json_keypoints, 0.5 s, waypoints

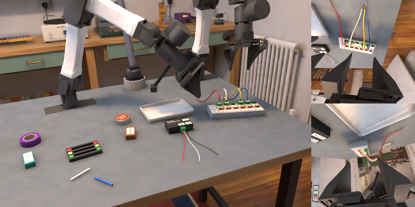R 378 85 90, 30 68 -67, -92 40 -1, 75. L 393 255 149, 24 -10 -96, 37 93 -1, 60. Camera 1099 -375 431, -84 36 -41, 42 91 -5
{"right": {"points": [341.5, 3.9, 170.4, 421.5, 66.6, 90.9, 334.4, 104.3, 89.7]}, "left": {"points": [363.5, 267.2, 265.1, 407.1, 292.1, 149.0, 378.0, 218.1, 149.5]}}

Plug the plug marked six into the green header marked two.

{"done": true}
